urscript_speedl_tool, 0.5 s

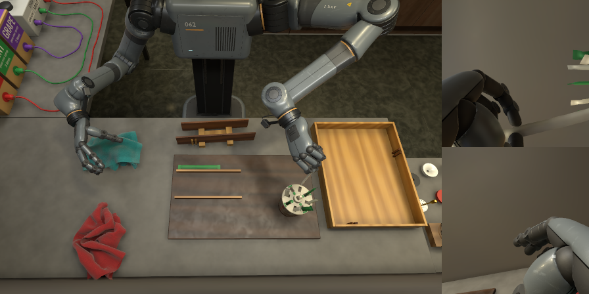R -334 757 321, 80 47 -37, -24 -32 -92, 96, tips 17 -13 122, 29 106 123, 6 107 125, -18 107 121. L 284 669 255, 81 45 -39, 25 34 91, 1, tips 17 -32 108, 25 -55 109, 6 -44 68, -13 -41 60. Base. Camera 945, 2 91 41, 100 -2 0

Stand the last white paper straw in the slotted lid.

speedl(in_tool([0.000, 0.000, 0.000, 0.00, 0.00, 0.00]), a=5) # right
rq_move(0) # right
set_thumb([0.000, 0.000, 0.000]) # right
set_index([0.000, 0.000, 0.000]) # right
set_middle([0.000, 0.000, 0.000]) # right
set_ring([0.000, 0.000, 0.000]) # right
speedl(in_tool([0.029, -0.001, 0.010, -0.02, -0.07, -0.06]), a=5) # left
rq_move(255) # left
set_thumb([0.000, 0.000, 0.000]) # left
set_index([0.000, 0.000, 0.000]) # left
set_middle([0.000, 0.000, 0.000]) # left
set_ring([0.000, 0.000, 0.000]) # left
set_base([0.000, 0.000, 0.000])
